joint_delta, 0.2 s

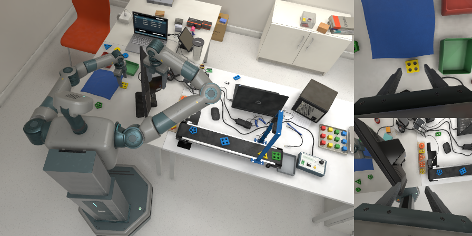R joints 129 62 -89 121 -55 109 -84, 408 -329 458, 0 0 -100, -51 -86 0, 84. L joints 79 1 -91 52 -98 82 -50, 727 -33 57, 1 0 -100, 98 -22 1, 78. Torso joints 672. Base. Camera -515 -443 1627, 51 0 -86, 4 -100 3

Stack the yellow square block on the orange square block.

L488496496491494489507500 B500500500
